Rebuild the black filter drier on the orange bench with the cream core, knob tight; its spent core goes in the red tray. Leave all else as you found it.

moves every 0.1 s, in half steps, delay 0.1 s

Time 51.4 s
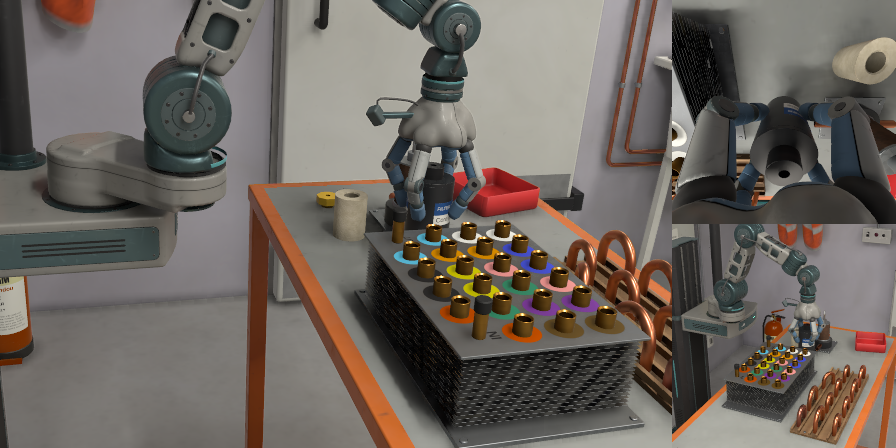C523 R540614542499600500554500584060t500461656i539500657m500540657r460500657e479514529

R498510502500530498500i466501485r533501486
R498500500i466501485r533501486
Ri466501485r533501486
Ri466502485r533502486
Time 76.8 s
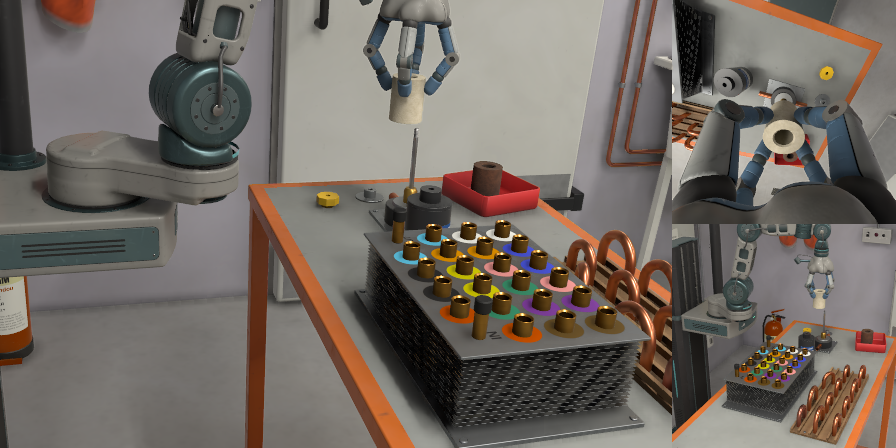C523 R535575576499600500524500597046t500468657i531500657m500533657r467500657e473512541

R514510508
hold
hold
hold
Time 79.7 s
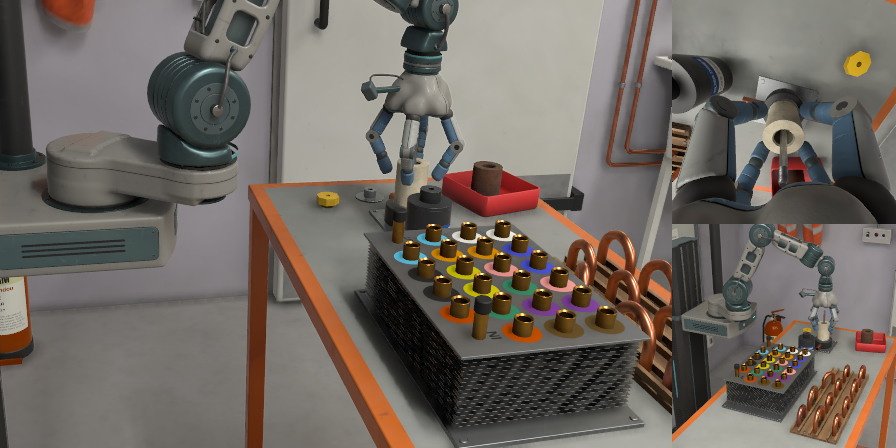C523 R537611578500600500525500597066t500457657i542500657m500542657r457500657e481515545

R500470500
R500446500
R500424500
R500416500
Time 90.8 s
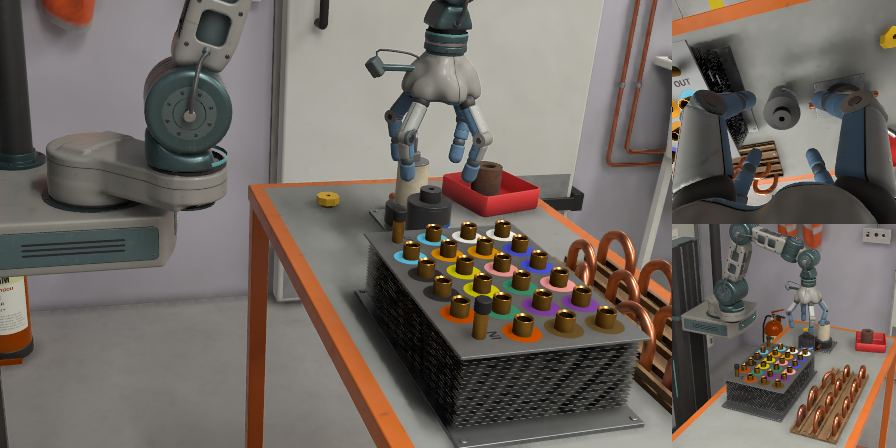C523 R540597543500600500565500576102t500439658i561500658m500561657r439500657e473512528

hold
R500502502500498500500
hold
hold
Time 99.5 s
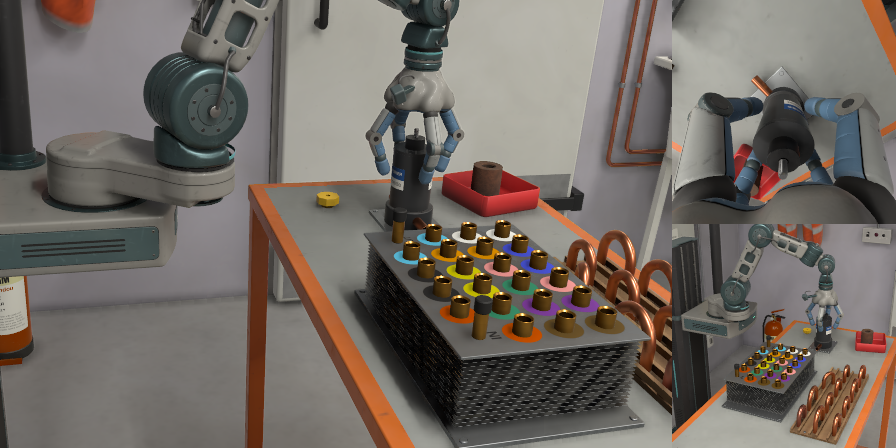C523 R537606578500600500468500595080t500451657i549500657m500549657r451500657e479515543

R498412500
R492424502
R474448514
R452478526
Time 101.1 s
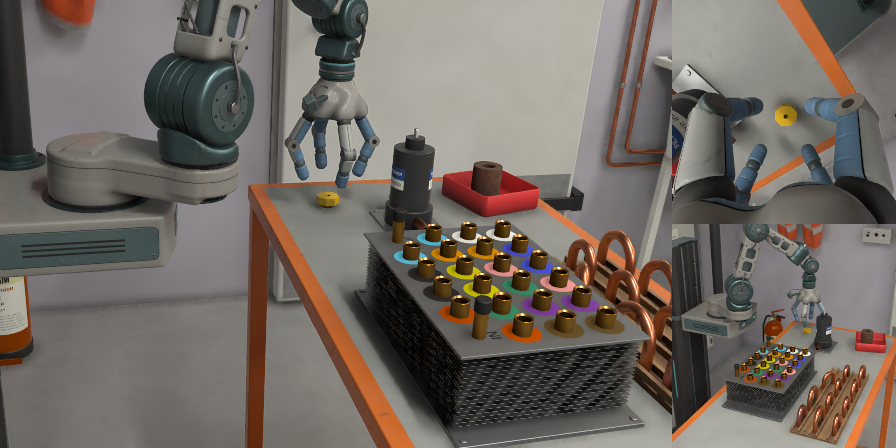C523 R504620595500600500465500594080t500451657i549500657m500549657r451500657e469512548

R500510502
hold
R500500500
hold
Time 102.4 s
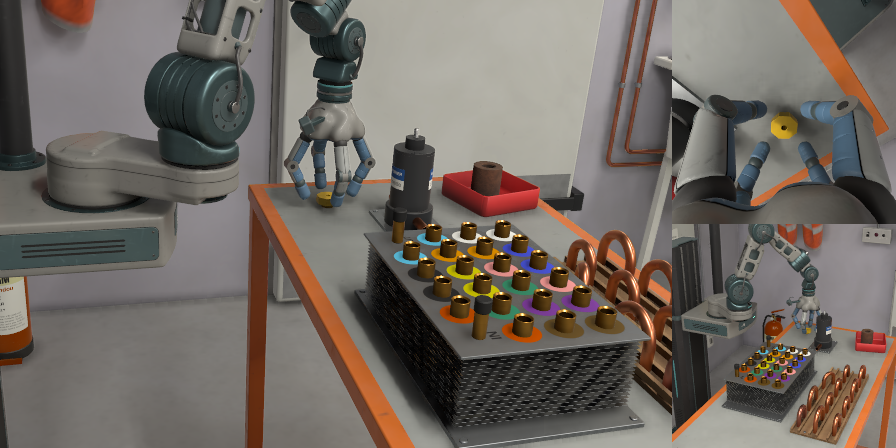C523 R504628595500600500469500595066t500457657i542500657m500542657r458500657e472514553

R500510500t500504500i495500500m500495500r505500500
R500508500500502500500t500504500i495500500m500495500r505500500
R500506500t500504500i495500500m500495500r505500500
R500504500502502500500t500504500i495500500m500495500r504500500
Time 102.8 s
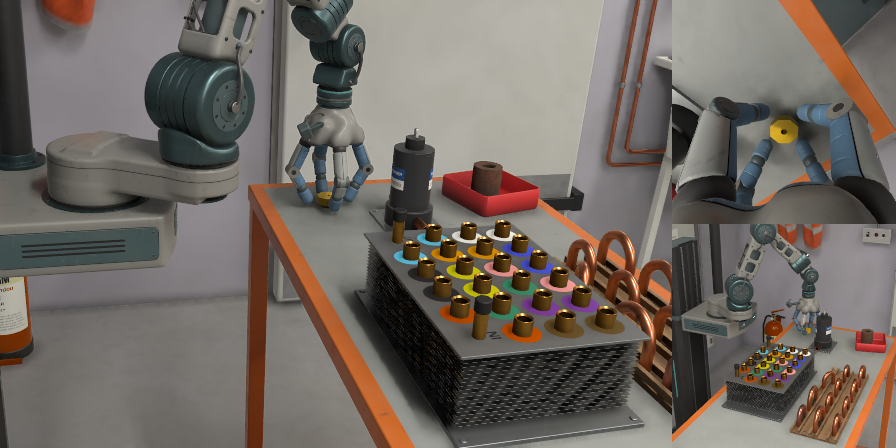C523 R504631595500600500471500596055t500462657i536500657m500537657r464500657e473515554

Rt500504500i495500500m500495500r504500500
R500500498500502500500t500504500i495500500m500495500r504500500
Rt500504500i495500500m500495500r504500500
Rt500504500i495500500m500495500r504500500
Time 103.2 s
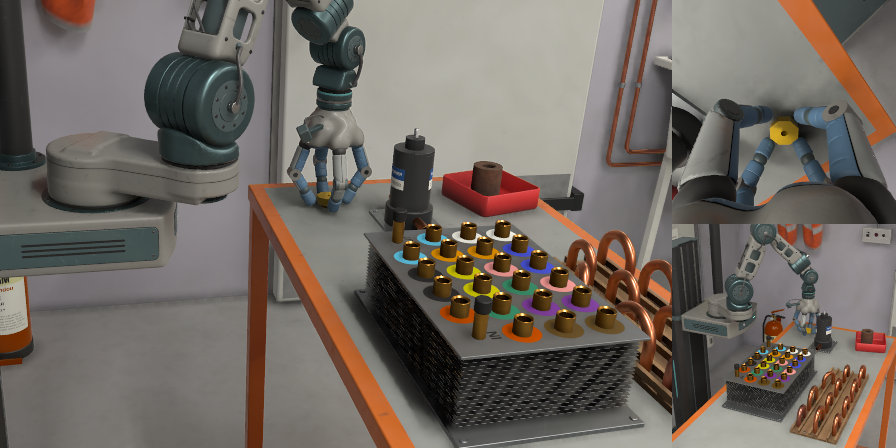C523 R504631595500600500473500596045t500467657i531500657m500531657r469500657e473515554

Rt500504500i495500500m500495500r504500500
Rt500504500i495500500m500495500r504500500
Rt500504500i499500500m500499500r504500500
Rt500504500i501500500m500501500r499500500
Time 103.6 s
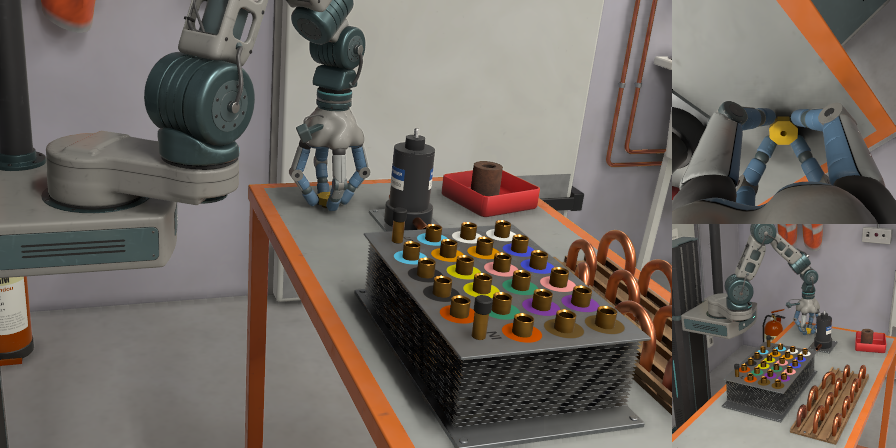C523 R504631595500600500473500596035t500472657i526500658m500526658r472500657e473515554

Rt500502499i493500497m500493497r506500498
Rt500508496i482500492m500481492r516500493
Rt500513493i474500487m500473487r525500488
R500494500t500514494m500475488
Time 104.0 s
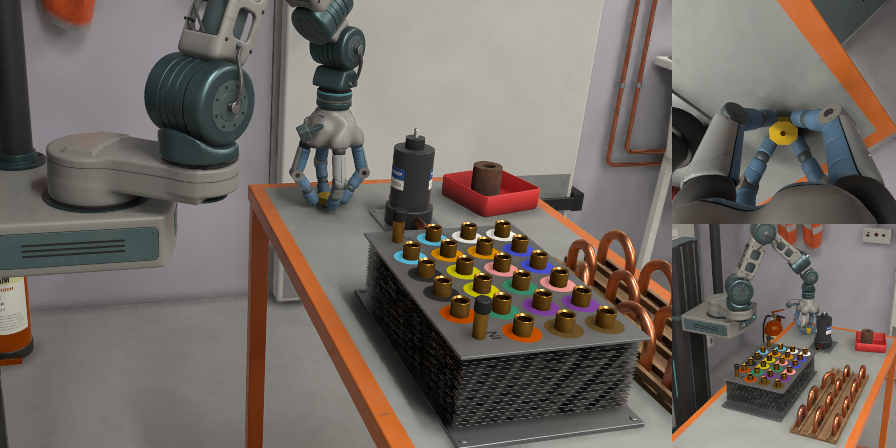C523 R504631595500600500473500596031t500474656i525500657m500525657r474500657e473515554

R500482500t500513494r524500488
R502460500500490500500t500513494i475500487m500475487
R504434498500476500500t500514494r524500487
R512412494500464500500t500515493i473500486m500473486r526500486
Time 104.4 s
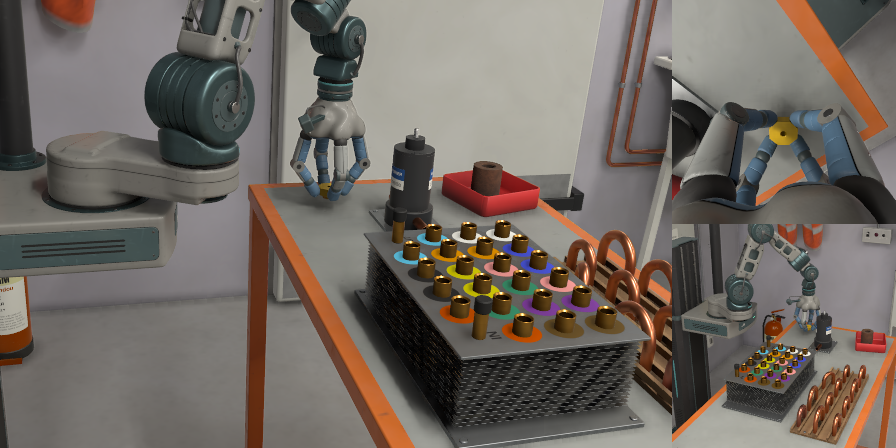C523 R504625595500600500468500595031t500475656i524500657m500525657r474500657e472514552

R522398488500460500500
R534396482500460500500m500473485
R546400476500460500500
R560410470498460500500
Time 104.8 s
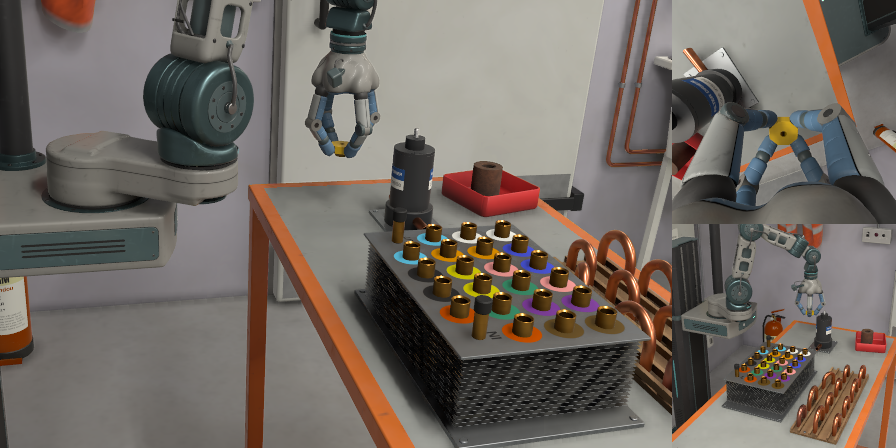C523 R509605592500600501443500582031t500475656i524500657m500525657r475500657e466511542

R570420464498460500500
R576432460498460500500
R582446458500460500500
R580464460500460500500
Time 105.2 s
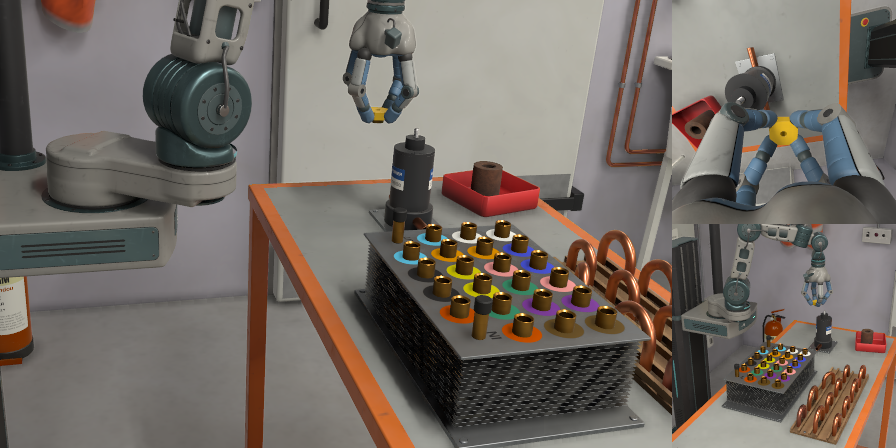C523 R524588585500600500421500562031t500475656i524500657m500525657r475500657e468511540

R570484464500460500500
R550502474500460500500
R528514486500460498500
R512514494500468498500
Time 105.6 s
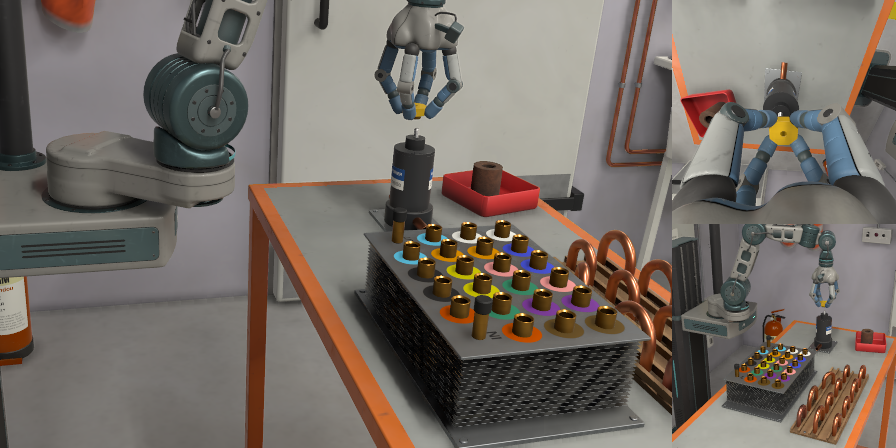C523 R537586578499600500407499536031t500475656i524500657m500525657r475500657e475513540

hold
R500502500
hold
hold
hold
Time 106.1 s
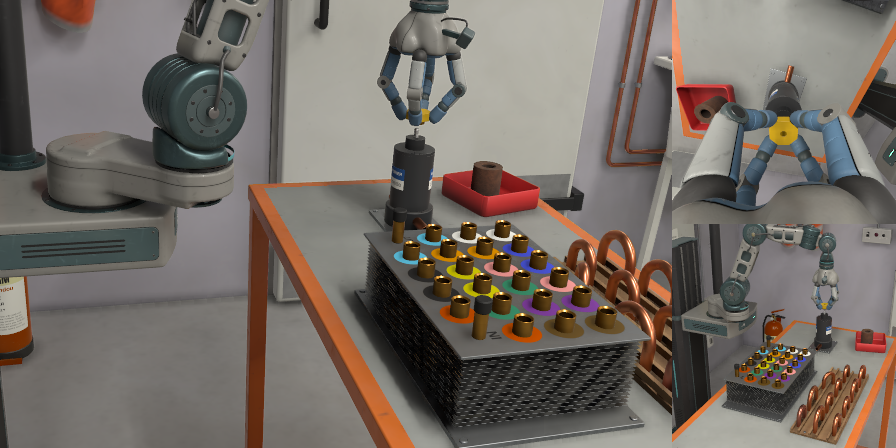C523 R537587578500600500404500526031t500475656i524500657m500525657r475500657e476514540

R500504500
R500508502
R500510502
R500508500
R498508500
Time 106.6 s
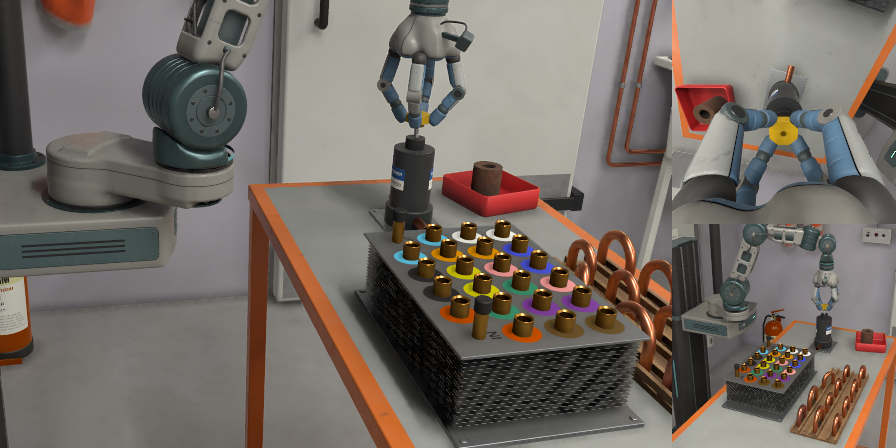C523 R537589578500600500404500526031t500475656i524500657m500525657r475500657e477514540

R500510500
R500510500
R500510500i473501486r526501486
R500508500
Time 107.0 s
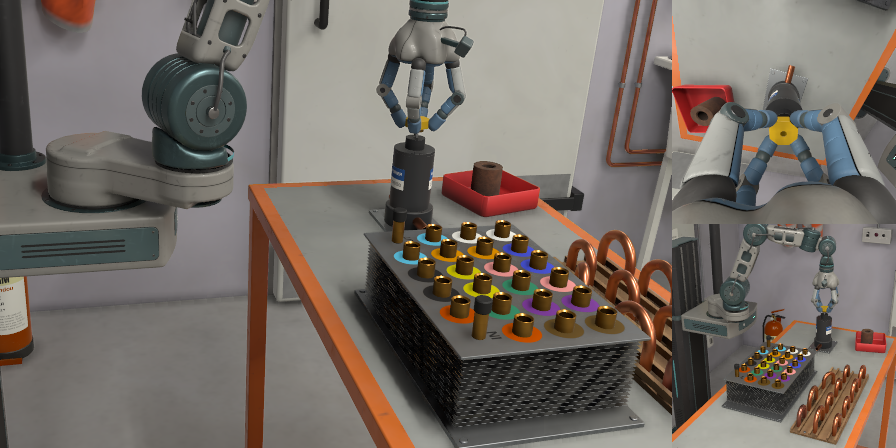C523 R537591578500600500404500526031t500475656i524500657m500525657r475500657e477514540

R500508500i473501486r526501486
R500506500i473501486r526501486
Ri473501486r526501486
Ri473501486r526501486
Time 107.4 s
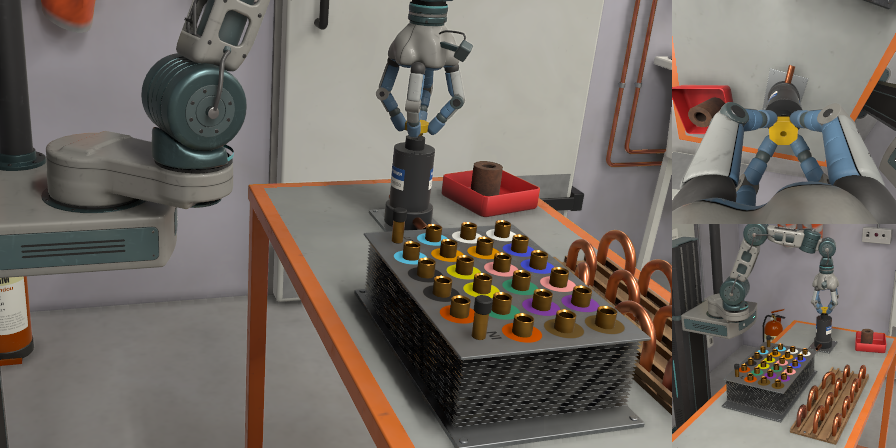C523 R537592578500600500404500526031t500475656i524500657m500524657r475500657e477514541

Ri473501486r526501486
Ri473501486r526501486
R500502500500508500500i473501486r526501486
R500502500498522500500i473501486r526501486
R500502500498552500500i473501486r526501486
R500502500500588500500i473502486r526502486
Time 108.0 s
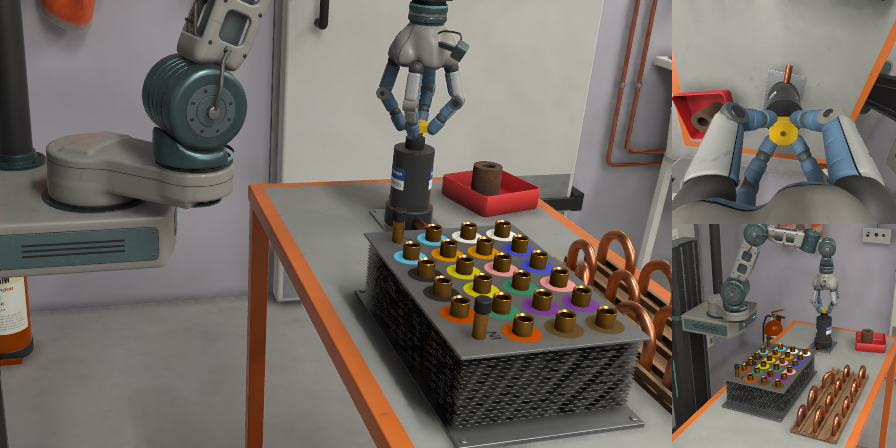C523 R537592578500600500407500537031t500475656i524500657m500524657r475500657e477514541

R500502500500614500500i473502486r526502486
R500502500500624500500i473502486r526502486e500498500
R500502500500624500500i473502486r526502486
R500502500500622500500i473502486r526502486
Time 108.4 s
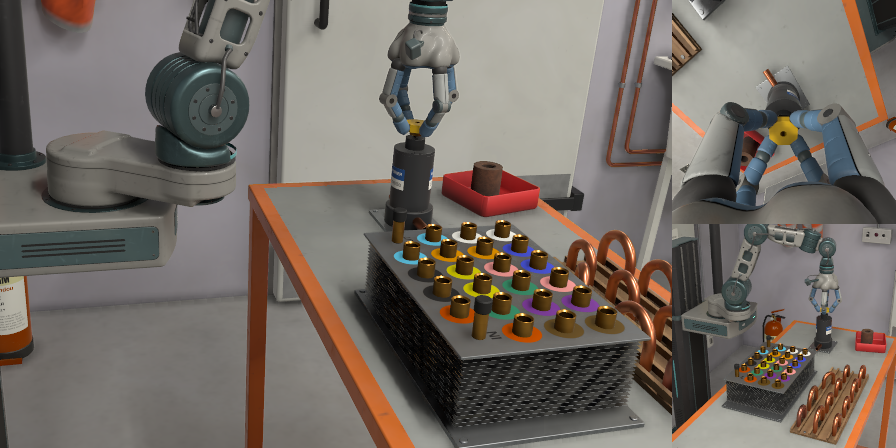C523 R537592578500600500463500593031t500475656i524500657m500524657r475500657e477513542

R500502500500622500500i473502486r527502486
R500500500500622500500i473502486r527502486
R500500498500622500500i473502486r527502486
R500502498500624502500i473502486r527502486
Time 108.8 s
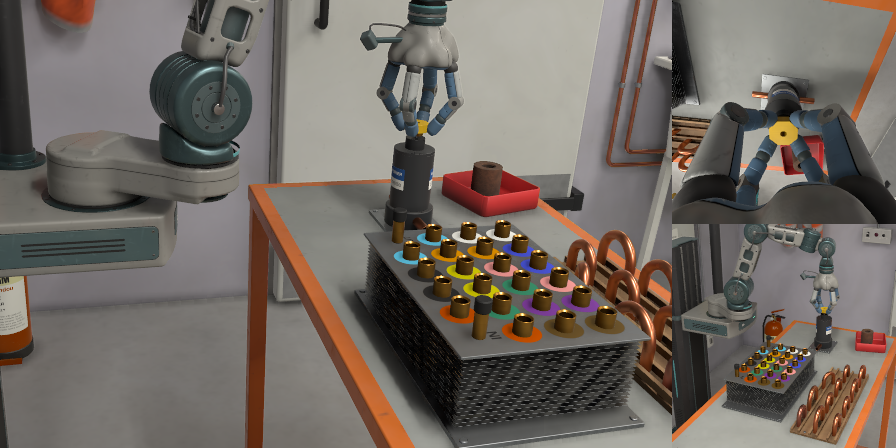C523 R537592578501600500557499582031t500475656i524500657m500524657r475500657e475512543

R500500498500624502500t500514494i473502486m501473486r526502486
R500500498500622500500i473502486m501473486r527502486
R500500498500622500500i473502486m501473486r526502486
R500500498500622500500i473502486r526502486e500500506
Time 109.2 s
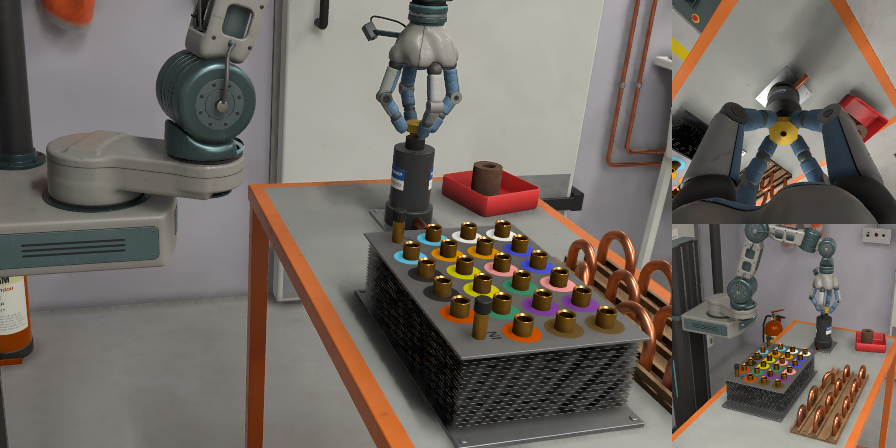C523 R538592578501600500598499518031t500475656i524500657m500524657r475500657e475512545

R500500498500622502500i473502485m501473485r526502485
R500500498500622502500i473502485m501473485r527502485
R500500498500624500500i473502486r526502486
R500500498500622500500i473502486m501473486r526502486
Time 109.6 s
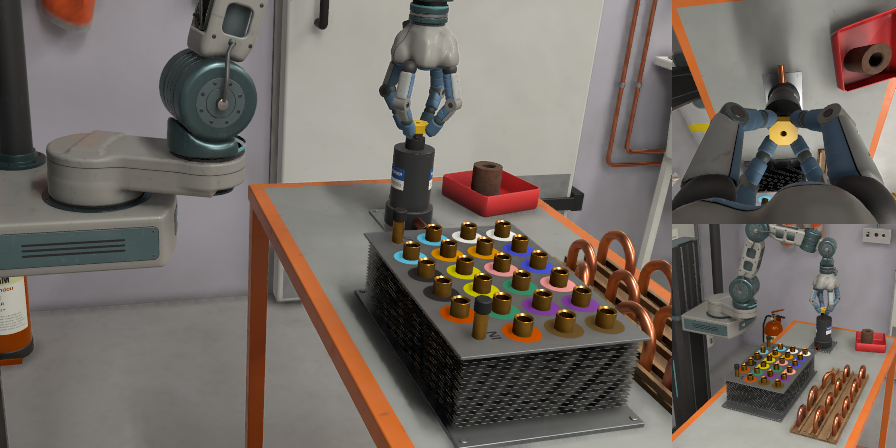C523 R538592578500600500576500435031t500475656i524500657m500524657r475500657e474511547

R500500498500622500500i473502486m501473486r526502486
R500500498500622500500i473502486m501473486r526502486
R498500498500622500500i473502486m501473486r526502486
R498500498500622500500i473502486m501473486r526502486e496498512
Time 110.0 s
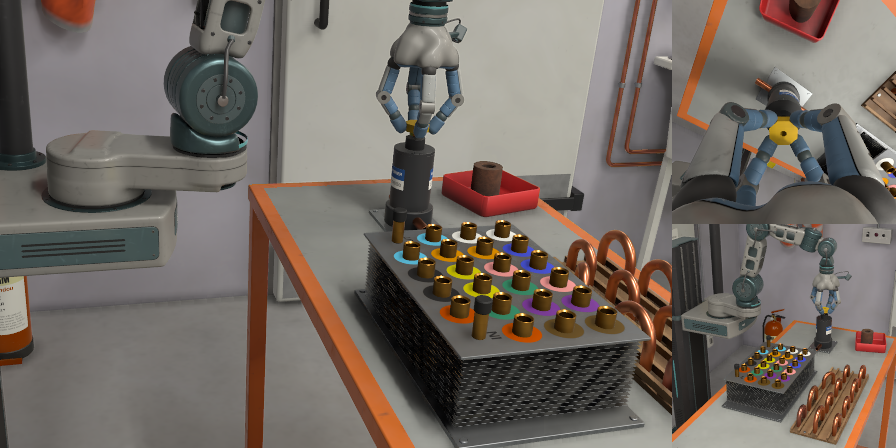C523 R538592578500600500497500400031t500474656i524500657m500524657r475500657e473511550

R500500500500624500500i473502486m501473486r526502486
R500500500500624500500i473502486m501473486r526502486
R500500500500596500500i473502486m501473486r526502486
R500500500500548500500i473502486m501473486r526502486
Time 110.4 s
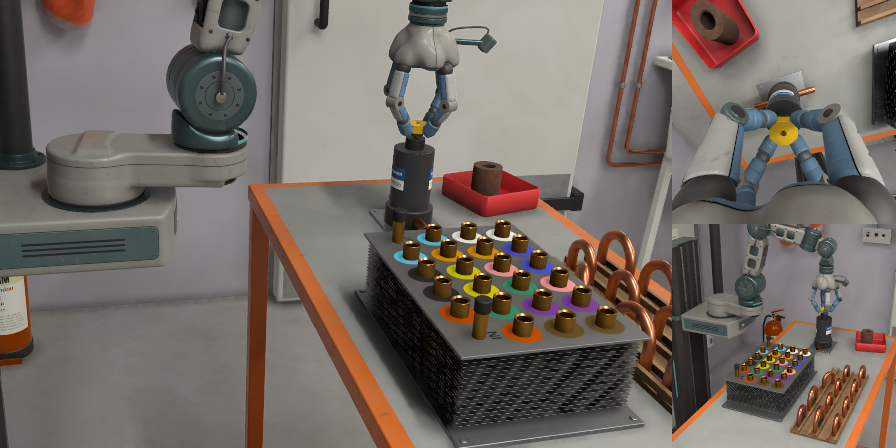C523 R537592578500600500421500438031t500475656i524500657m500524657r475500657e472510554

Ri473502486m501473486r526502486
Ri473502486m501473486r526502486
Ri473502486m501473486r526502486
Rt500511495i479502490m501479490r520502490
R500500500500498500500t500504498i493501497m500493497r507501497
R500500500500496500500t500499500i501500500m500501500r499500500
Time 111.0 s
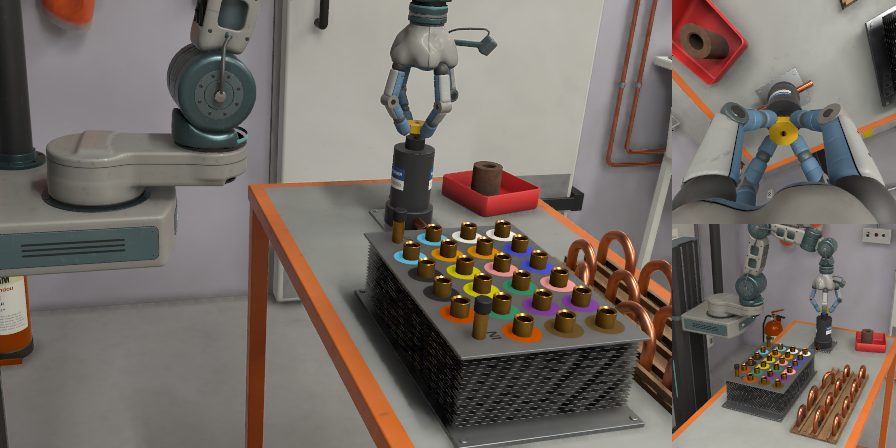C523 R537592578500600500415500448031t500474656i524500657m500524657r475500657e471510555

R500500500500492500500t500497500i503500500m500503500r497500500
R500500500500484500500t500495500i505500500m500505500r495500500
R500500500500448500500t500494501i507500500m500507500r494500500
R500500500500408500500
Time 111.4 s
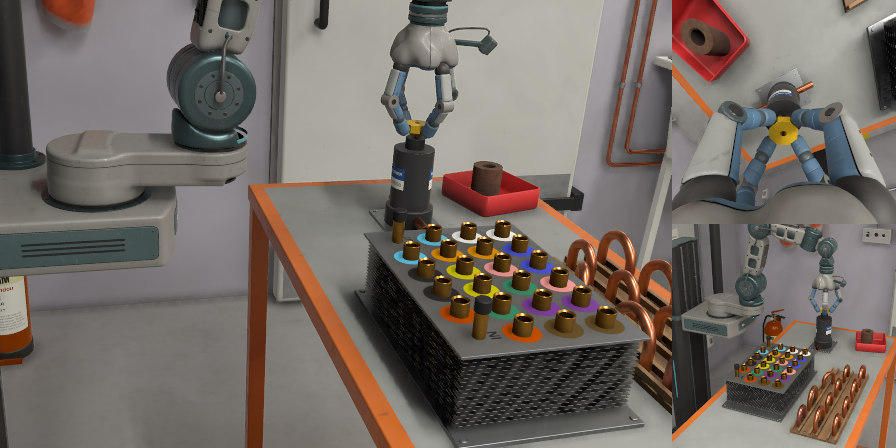C523 R537592578500600500421500439039t500470656i528500657m500528657r471500657e471510554

R500498500500386500500t500498501
R500498500500382500500m500501500r499500500
R500500500502384500500e508502476
R500500500502384500500
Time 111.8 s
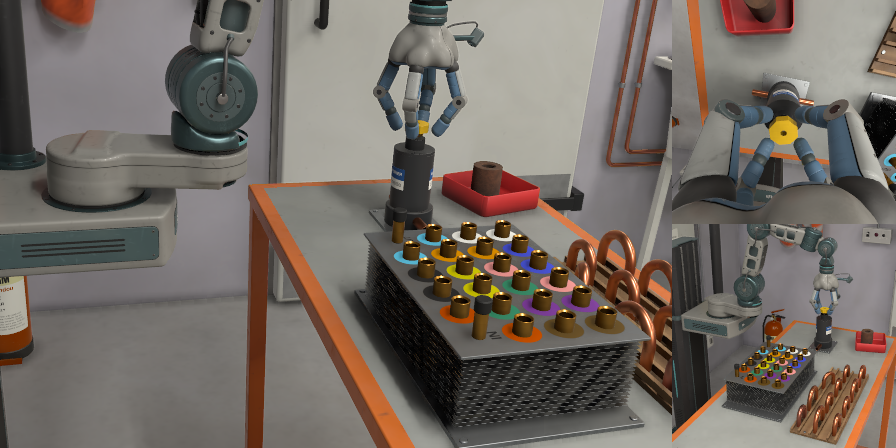C523 R537592578500600499479500402047t500467658i533500658m500533658r467500657e472510552

R500500498500382500500
R500500500500382500500
R500500500500384500500
R500500498500384500500
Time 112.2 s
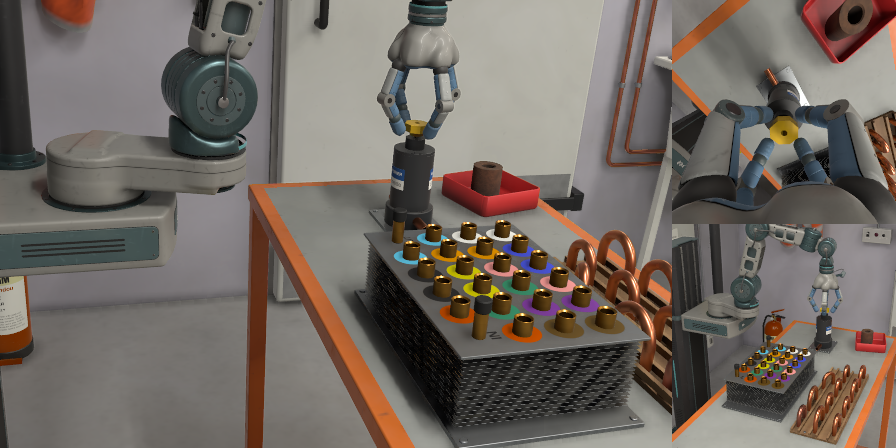C523 R537592578500600500560500420047t500467658i533500658m500533658r467500657e474511548

R500500500500384500500
R500500500500382500500
R500500500500382500500
R500500500500384500500
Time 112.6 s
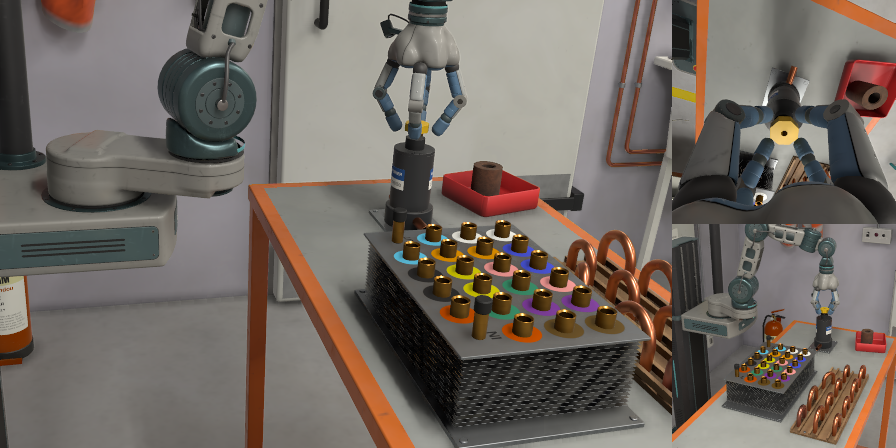C523 R537592578500600500600500492047t500467658i533500658m500533658r467500657e474511546

R500500500500384500500
R500500500500384500500
R500500500500382500500
R500500500498382500500e506508488
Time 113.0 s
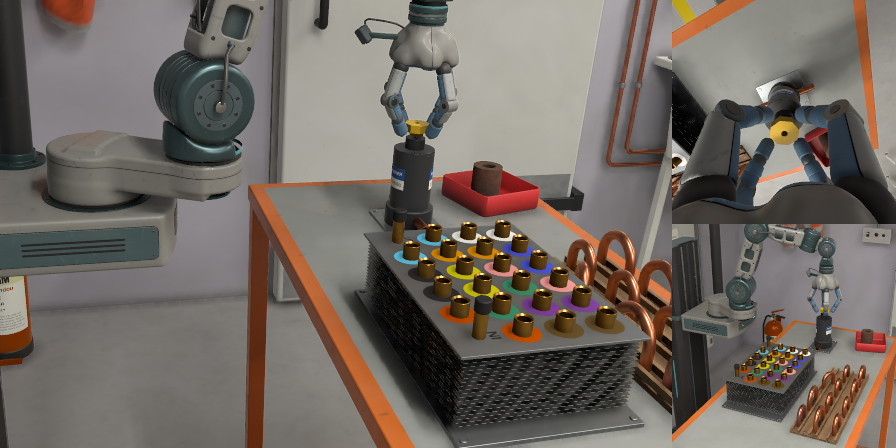C523 R537592578500600500564500576047t500467658i533500658m500533658r467500657e476512544

R500500500500384500500
R500500498500384500500
R500500500500382500500
R500500502500382500500
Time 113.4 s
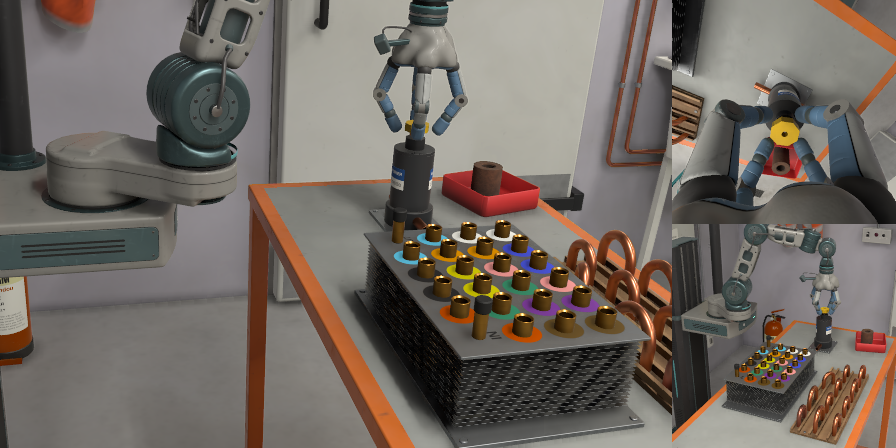C523 R537592578500600500495500600047t500467658i533500658m500533658r467500657e476513542

R500500500500384500500
R500500498500384500500
R500500500500384500500
R500498500500390500500
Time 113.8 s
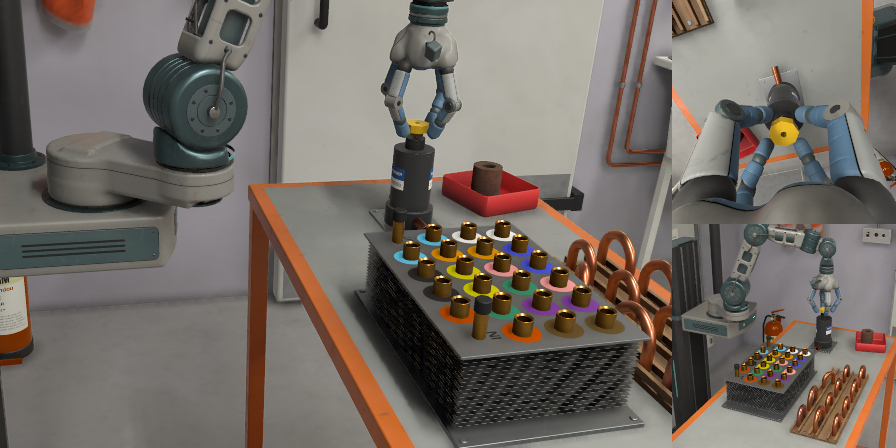C523 R537592578500600500416500554047t500467658i533500658m500533658r467500657e477514541

R500500500500430500500
R500500500500474500500
hold
hold
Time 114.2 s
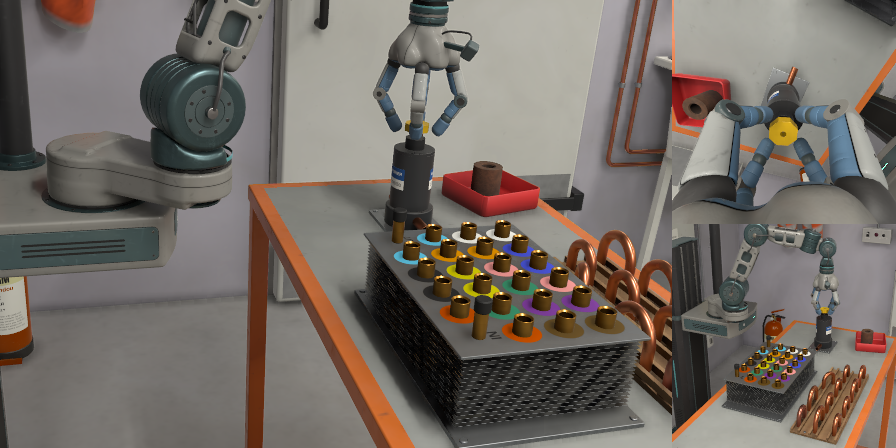C523 R537592578500600500401500515047t500467658i533500658m500533658r467500657e477514541

hold
Rt500505500i495500500m500495500r504500500
R500500500500504500500
R500500500500508500500t500505500i495500500m500495500r504500500
R500500500500516500500t500505500i495500500m500495500r504500500
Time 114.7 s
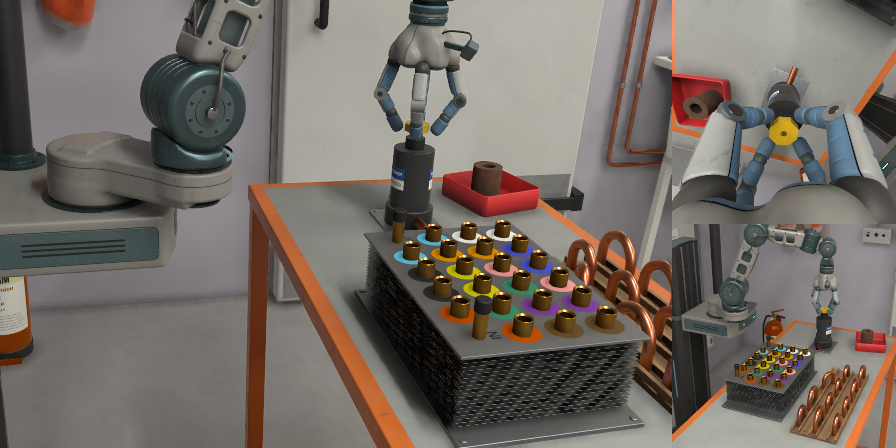C523 R537592578500600500401500516040t500471658i530500658m500530658r469500657e477514541

R500500500500552500500t500505500i495500500m500495500r504500500
R500500500500592500500t500505500i495500500m500495500r504500500
R500500500500612500500t500500499i499500500m500500499r505500500
R500500500500616500500t500507496i490500495m500489495r509500496
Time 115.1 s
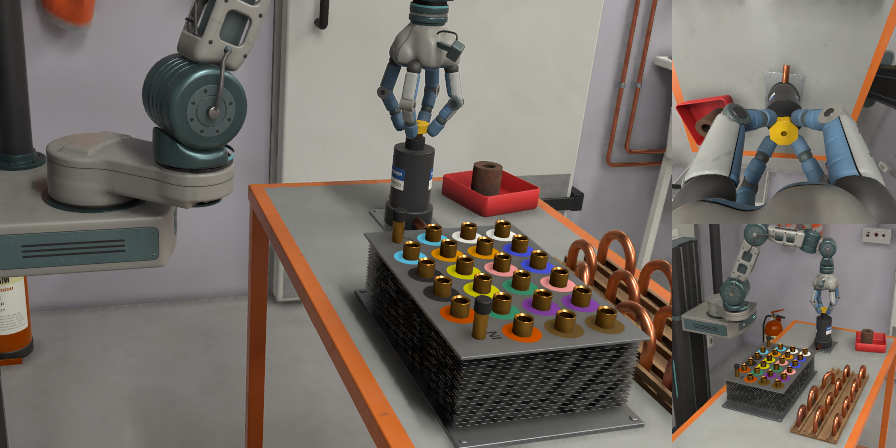C523 R537592578500600500419500559033t500474658i526500658m500527658r473500658e477514541

R500500500500618500500t500514493i480500490m500479490r519500491
R500500500500618500500t500520491i472500485m500471485r526500486e498498500
R500498500500618500500
R500498500500616500500t500518492i474500486
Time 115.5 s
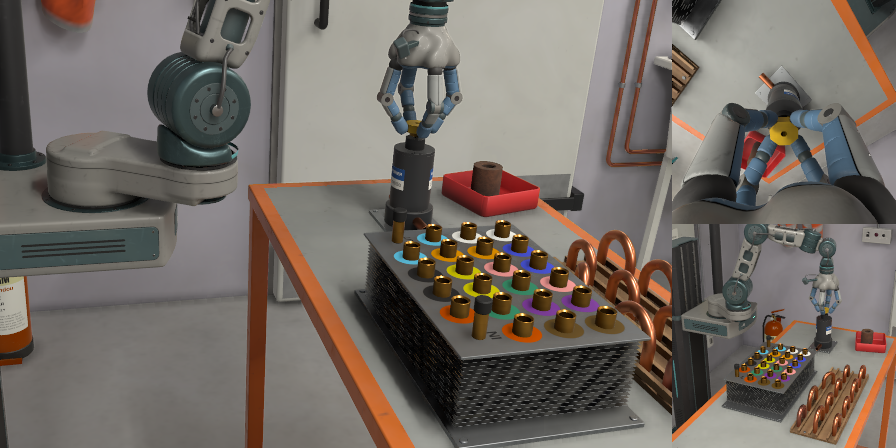C523 R537592578500600500481500598031t500475657i525500657m500526657r475500657e476513542

R500498500500616500500
R500498500500618500500
R500498500500618500500
R500498500500618500500
